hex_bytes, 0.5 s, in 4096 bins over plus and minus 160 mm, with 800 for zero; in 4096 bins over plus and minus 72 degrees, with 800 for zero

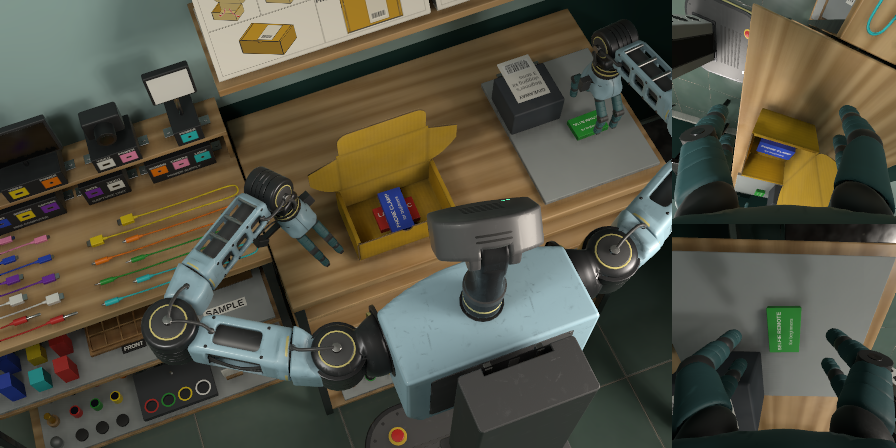R 432 1599 1108, -1 100 0, 36 0 -93, 88, tips 18 -52 131, 19 52 131, -19 52 131, -19 -52 131. L -169 1562 807, 25 97 8, -62 9 78, 112, tips 19 66 132, 19 -66 131, -19 -66 131, -19 66 131. Base. Camera 2504, -7 88 47, 100 8 0

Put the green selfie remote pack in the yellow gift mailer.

7FE7FFA6F7F88117FE8EC7FF9258028007028018006EC803800923803800800800800800800000800800800800800800800800800800800800800800800
